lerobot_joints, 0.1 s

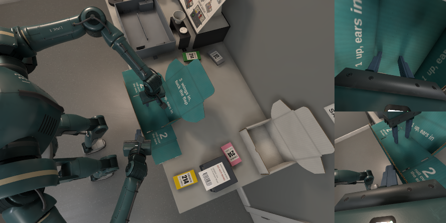R joints 36 65 -63 122 90 -31 -37, 382 -115 857, 25 78 -58, 95 -30 1, 0. L joints 92 8 -117 74 99 -67 -24, 494 22 815, -1 2 -100, -100 -3 1, 45. Torso joints 370. Base. Camera 378 -329 1682, 18 30 -94, 93 -36 7
{"right_j1.pos": 35.7, "right_j2.pos": 65.4, "right_j3.pos": -62.8, "right_j4.pos": 122.1, "right_j5.pos": 89.6, "right_j6.pos": -31.5, "right_j7.pos": -37.3, "right_grip.pos": 0, "left_j1.pos": 91.7, "left_j2.pos": 7.9, "left_j3.pos": -116.7, "left_j4.pos": 74.3, "left_j5.pos": 99.3, "left_j6.pos": -66.6, "left_j7.pos": -24.1, "left_grip.pos": 41, "t1.pos": 370.0, "forward.pos": 0.0, "left.pos": 0.0, "turn_left.pos": 0.0}

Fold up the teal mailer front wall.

{"right_j1.pos": 42.8, "right_j2.pos": 58.8, "right_j3.pos": -63.3, "right_j4.pos": 116.2, "right_j5.pos": 84.5, "right_j6.pos": -41.5, "right_j7.pos": -29.8, "right_grip.pos": 0, "left_j1.pos": 90.5, "left_j2.pos": 7.4, "left_j3.pos": -117.2, "left_j4.pos": 73.5, "left_j5.pos": 99.0, "left_j6.pos": -66.1, "left_j7.pos": -24.6, "left_grip.pos": 41, "t1.pos": 369.4, "forward.pos": 0.1, "left.pos": 0.0, "turn_left.pos": 0.0}
